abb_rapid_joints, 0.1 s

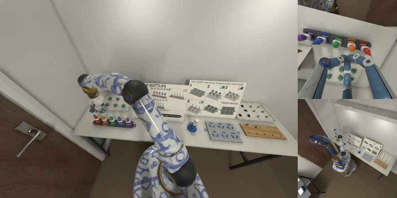R joints -26 45 27 66 -18 73 -5, 492 372 942, -3 0 -100, 57 82 -1, 3, tips 0 -9 146, 8 4 146, -9 5 145. Torso joints 483. Base. Camera 19 136 1508, 67 -14 -73, -20 -98 0
MoveAbsJ [-25.8,45.4,26.6,66.1,-18.1,73.5,-4.5], vmax, fine, tool0;
g_MoveTo 2.8;
Set_thumb [0.0,-8.9,145.7];
Set_index [7.9,4.2,145.6];
Set_middle [-9.0,4.9,145.3];
Set_torso [483.3];
Set_base [0.0,0.0,0.0];

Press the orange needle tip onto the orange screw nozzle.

MoveAbsJ [-26.8,47.0,26.2,64.4,-18.4,73.0,-4.1], vmax, fine, tool0;
g_MoveTo 0.0;
Set_thumb [0.0,-4.6,143.5];
Set_index [3.2,1.8,143.1];
Set_middle [-3.6,2.1,142.4];
